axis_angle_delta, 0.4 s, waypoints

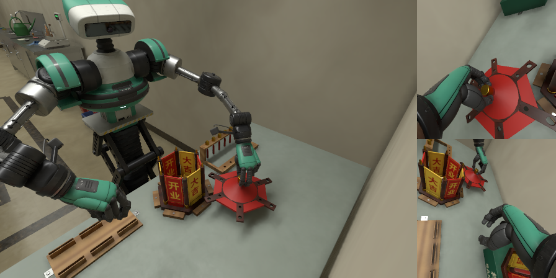R 543 -322 237, -1 2 -100, 56 83 1, 28, tips 15 25 124, 24 68 125, 6 68 125, -10 40 66, -21 40 60. L 643 103 115, -1 -3 -100, -83 56 0, 20, tips 14 -29 124, 24 -64 125, 6 -64 125, -10 -43 56, -22 -42 51. Base. Camera 962 -414 689, -57 61 -55, 73 68 -1

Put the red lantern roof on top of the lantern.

right position: 0.0 0.0 0.0; gripper: 2.8; thumb: 0.0 0.0 0.0; middle: 0.0 0.0 0.0; ring: 0.0 0.0 0.0; little: 0.0 0.0 0.0
left position: 0.1 0.1 12.1; rotation: 0.48 -0.88 0.02 1.5; gripper: 0.5; thumb: 0.2 -1.9 -0.6; index: -0.2 1.1 -0.3; middle: 0.0 0.7 -0.3; ring: 0.0 0.0 0.0; little: 0.1 0.1 0.1
base: 0.0 0.0 0.0
